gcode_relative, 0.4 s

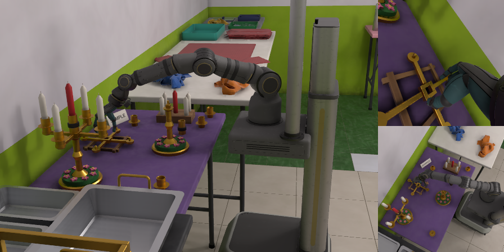R 671 208 780, 0 0 -100, 90 43 0, 36, tips 12 6 104, 13 73 105, 5 36 62. Camera -139 1783 1460, 26 -90 -36, -96 -27 -4

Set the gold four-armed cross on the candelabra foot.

G91 G1 X-1.9 Y1.1 Z-13.6 A0.0 B0.0 C0.0 S36.1
